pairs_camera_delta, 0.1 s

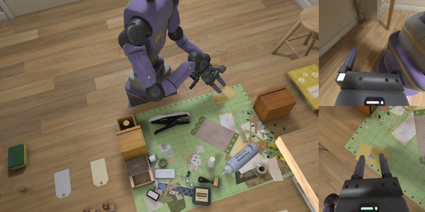R 273 -84 1163, 69 65 33, -51 75 -42, 35. L 148 -122 1454, -60 79 -8, -67 -45 59, 68. Camera 1771, -7 -52 -85

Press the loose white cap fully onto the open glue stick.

R: position x=+0 y=+1 z=-1 | L: position x=+0 y=+0 z=+0 rotation rx=+0.0 ry=+0.0 rz=+0.0
